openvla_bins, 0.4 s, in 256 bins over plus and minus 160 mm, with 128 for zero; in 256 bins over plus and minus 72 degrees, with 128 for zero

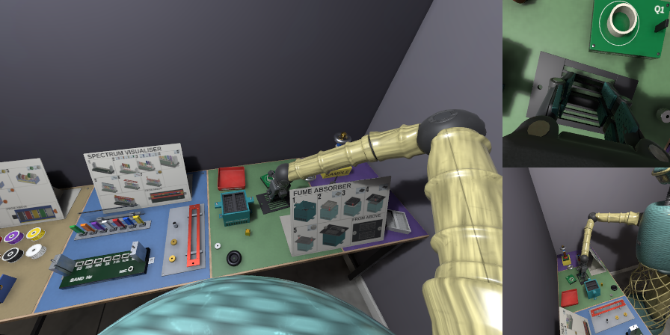R 124 143 997, -7 51 86, 95 -21 21, 49. Base. Head 6 46. Camera 844, 0 -70 -72

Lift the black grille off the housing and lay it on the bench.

128 128 128 128 128 128 155 128 128 128 128 128
